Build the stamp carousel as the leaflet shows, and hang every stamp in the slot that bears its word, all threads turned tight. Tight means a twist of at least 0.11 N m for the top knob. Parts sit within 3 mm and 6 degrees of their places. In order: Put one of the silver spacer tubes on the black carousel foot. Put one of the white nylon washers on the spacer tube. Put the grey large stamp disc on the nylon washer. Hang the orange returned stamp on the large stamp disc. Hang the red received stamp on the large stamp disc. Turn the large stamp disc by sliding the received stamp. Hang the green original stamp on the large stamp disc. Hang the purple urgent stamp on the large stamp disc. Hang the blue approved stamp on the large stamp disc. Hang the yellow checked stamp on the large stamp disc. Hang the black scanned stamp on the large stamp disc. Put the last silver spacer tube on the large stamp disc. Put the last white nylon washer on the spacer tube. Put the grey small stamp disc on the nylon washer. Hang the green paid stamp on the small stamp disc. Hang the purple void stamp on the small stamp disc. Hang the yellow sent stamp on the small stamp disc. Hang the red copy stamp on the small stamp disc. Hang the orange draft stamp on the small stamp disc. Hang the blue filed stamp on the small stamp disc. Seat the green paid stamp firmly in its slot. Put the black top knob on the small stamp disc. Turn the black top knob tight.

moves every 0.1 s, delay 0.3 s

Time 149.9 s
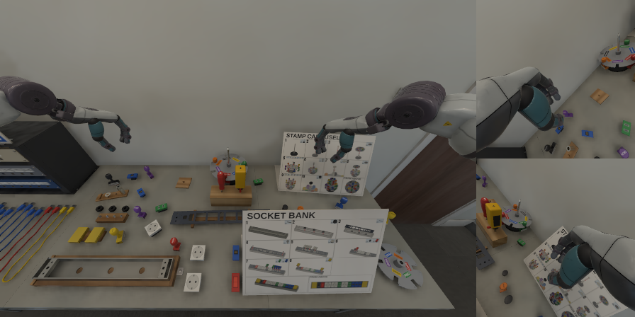C542 R584590365500600500456500590035t521530653i534586655m509586654e672536255 L383591376500600500469500405035t521470653i534414654m509414654e335538245 E500542

hold
hold
hold
hold
hold
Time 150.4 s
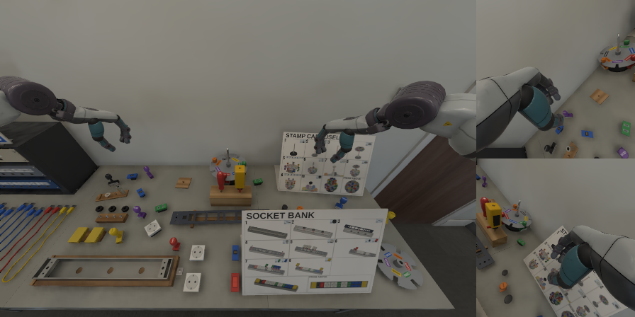C542 R584590365500600500456500590035t521530653i534586655m509586654e671536255 L383591376500600500469500405035t521470653i534414654m509414654e334538245 E500542

L498510505500499500500t500499500
L496521511500497500500t501496500i499502500m500501500
L493532517500495500500t500499500i500501500
L492539521500494500500t500498500
L491544523500494500500t500501500m500501500
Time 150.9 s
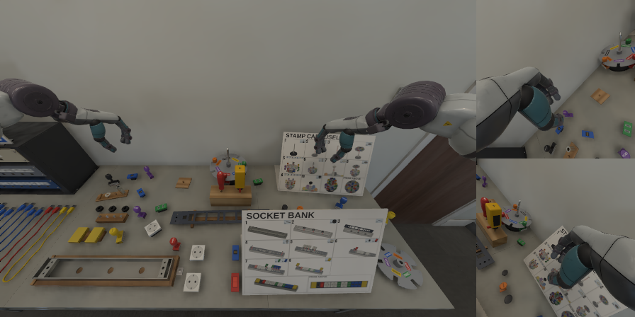C542 R584590365500600500456500590035t521530653i534586655m509586654e671536256 L382596378500600500471500404034t521469653i534415654m509414654e335539247 E500542

L491544524501494500500
L491545523501493500500e508508522
L491545523501493500500
L491542523502494501500
L492540521501494501500
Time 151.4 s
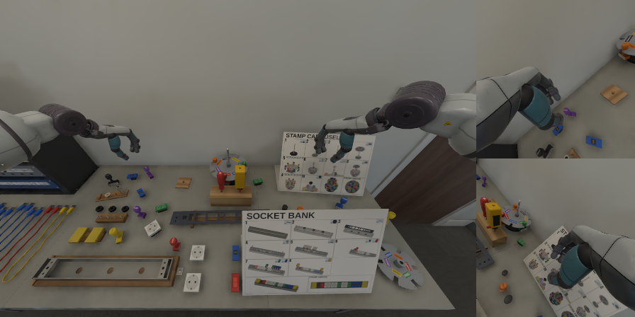C542 R584590365500600500456500590035t521530653i534586655m509586654e671536255 L377619390501600499483499402032t521468653i534415654m509415654e338544258 E500542

L494532517501495501500
L495522512501497501500
L497511505501498500500
L499503501
hold
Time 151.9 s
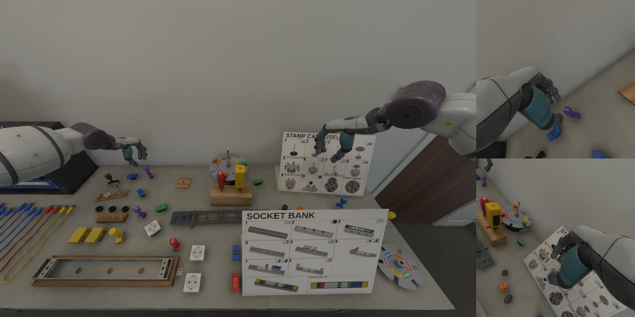C542 R584590365500600500456500590035t521530653i534586655m509586654e671536255 L373638400500600499492499400033t521468653i534415654m509416654e343550268 E500542

hold
hold
L505506500
L509513499
L509518499e503503505
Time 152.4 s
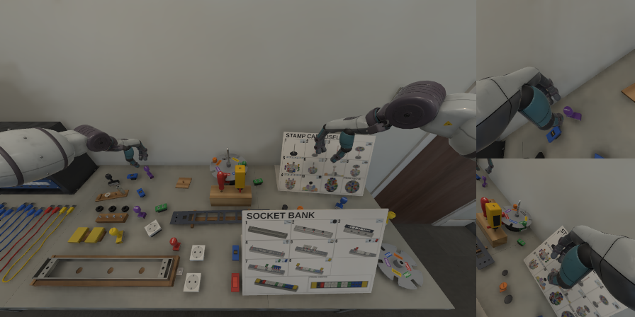C542 R584590365500600500456500590035t521530653i534586655m509586654e671536255 L373639400500600500493500400033t521468653i534415654m509416654e343551268 E500542

L506519500e504503507
L504518500
L501516499
L499509499
hold
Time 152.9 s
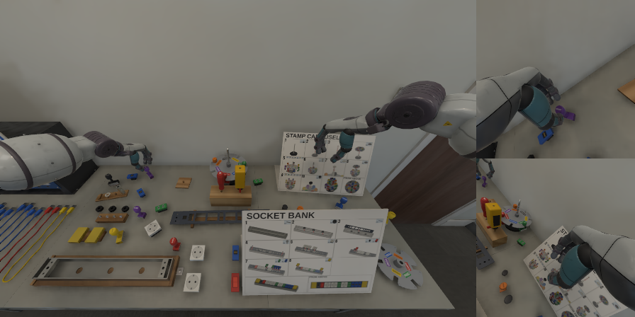C542 R584591365500600500456500590035t521530653i534586655m509586654e671536255 L377648400500600500493500400033t521468653i534415654m509416654e345553271 E500542

hold
L500500500
Lt500499500i500501500m500501500
Lt500495500i500505500m500504500
hold
Lt500496500i500505500m500504500
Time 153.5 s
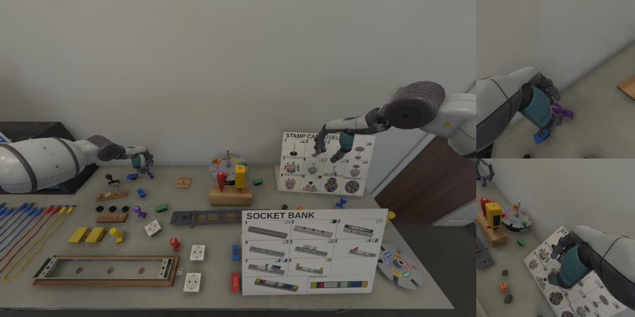C542 R584591365500600500456500590035t521530653i534586655m509586654e671536255 L376650400500600500493500400032t521468653i534415654m509416654e345554271 E500542

Lt500496500i500505500m500504500
Lt500496500i500505500m500504500
Lt500496500i500505500m500504500
Lt500501500i499500500m500504500
Lm500504501
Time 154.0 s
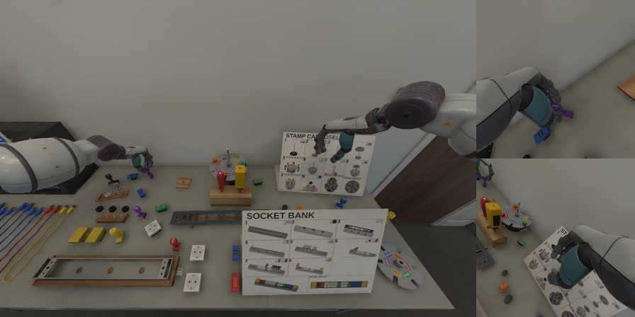C542 R584591365500600500456500590035t521530653i534586655m509586654e671536255 L376650400500600500493500400020t522462653i534423655m509422654e345554271 E500542

Lm500504500
Lt500496499i500502499m500500499
Lt500492498i500504499m500500498
L501498500m500500499
L500488500
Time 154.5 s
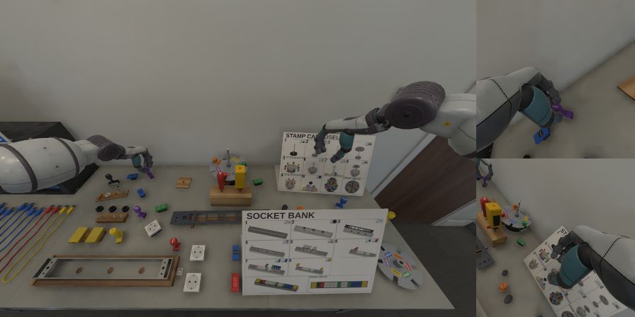C542 R584591365500600500456500590035t521530653i534586655m509586654e671536255 L376650400500600500493500400019t521464653i533423655m509426655e345554271 E500542

L503477500t501494499i499504499m500502499
L517476497i499505499m500503499
L534482493
L546490491500499500500e502496505
L552495491500498500500t502493498e505498510
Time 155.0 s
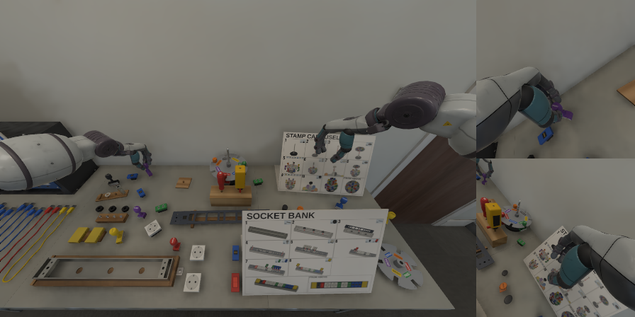C542 R584590365500600500456500590035t521530653i534586655m509586654e671536255 L380642400500600500493500400016t521461653i533424655m509425654e344552270 E500542

L554498491500498500500t502491498m500503499e507502513
L553500489499498500500i499505498
L553500489
L553498490500499500500i499506498
L554499490500498500500e514505521
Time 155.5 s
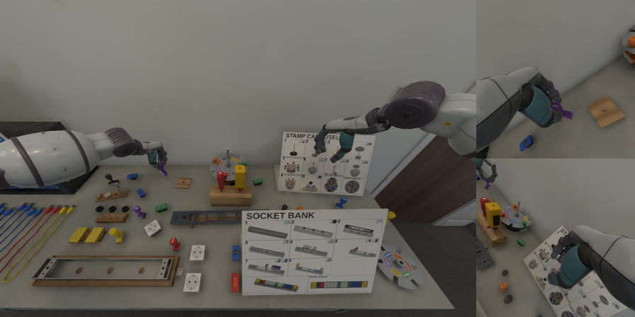C542 R584590365500600500456500590035t521530653i534586655m509586654e671536255 L407639395500600500496500400016t521461653i533424655m509426654e346552275 E500542

L553500490500498500500e516504523
L553499490500498500500e518506524
L553499490e520508525
L552499490499499500500e522508526
L549499490499499500500e522507525
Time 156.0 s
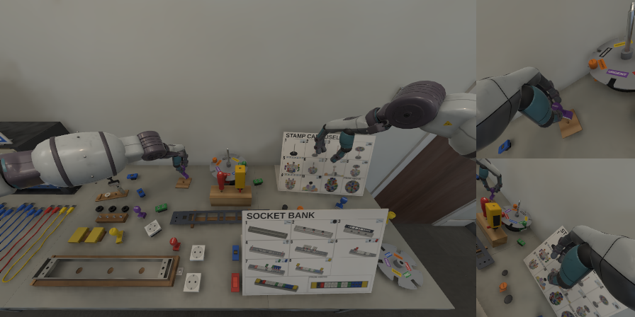C542 R584590365500600500456500590035t521530653i534586655m509586654e671536255 L436639390500600500500500400016t521461653i533424655m509426654e354556286 E500542

L539499492500499500500e519506520
L527500495e514504514
L513499498
L504500499500500500500t501494499i500505499m500502500
hold
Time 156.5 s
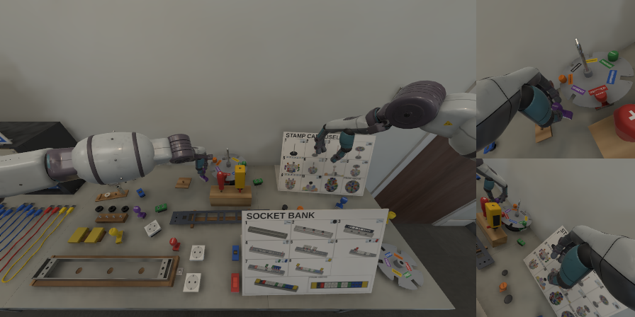C542 R584590365500600500456500590035t521530653i534586655m509586654e671536255 L459638386500600500502500400016t521461653i533424655m509426654e364559297 E500542

Lm500502499
Li499504499
hold
L500500501500499500500
L504499502502497499500
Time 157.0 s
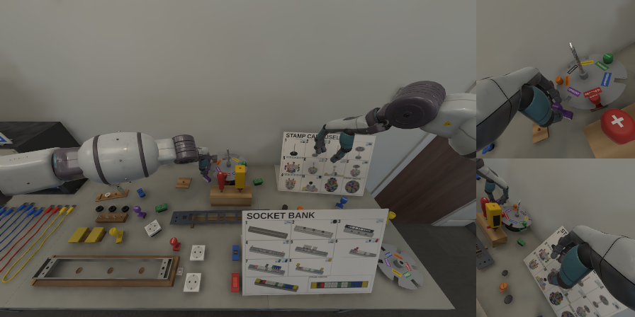C542 R584590365500600500456500590035t521530653i534586655m509586654e671536255 L460638386500600500502500400016t521462653i534424655m509426654e365559298 E500542

L510499504503496498500
L512500506503496499500
L513500507
L513501506501499500500
L514501504
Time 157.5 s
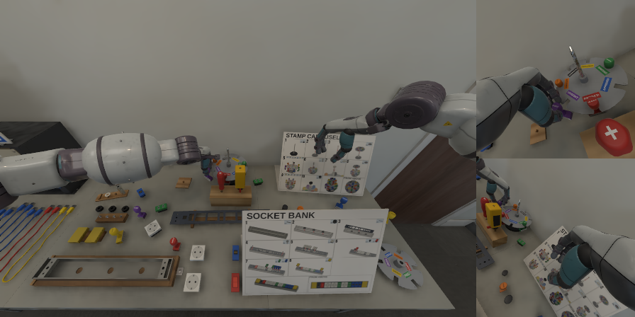C542 R584590365500600500456500590035t521530653i534586655m509586654e671536255 L464638388501600503507503400016t521462653i534424655m509426654e367561300 E500542

L514501497e509500508
L514500489
L515499485
L514500487
L509504493
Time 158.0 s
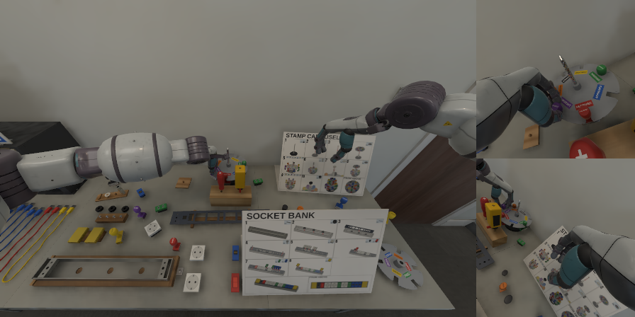C542 R584590365500600500456500590035t521530653i534586655m509586654e671536255 L471638387501600504508504400016t521462653i534424655m509426654e372563304 E500542

L503508498
hold
L500501501
hold
Lt502493498i499505498
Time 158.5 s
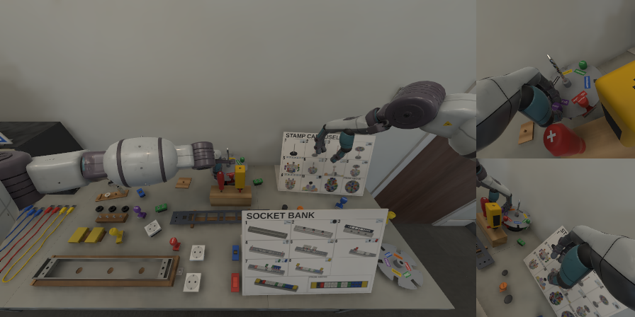C542 R584590365500600500456500590035t521530653i534586655m509586654e671536255 L475640384501600504508504400016t521462653i534424655m509426654e374565305 E500542

hold
hold
R503503498500504500500t500503500i499500500 Lt501497500i500502500m500501500
R508506495500509500500t500501500i499499500m500498500 Lt499500500i500500501m500500501
R512509492500513500500 Lt500501500m500499500
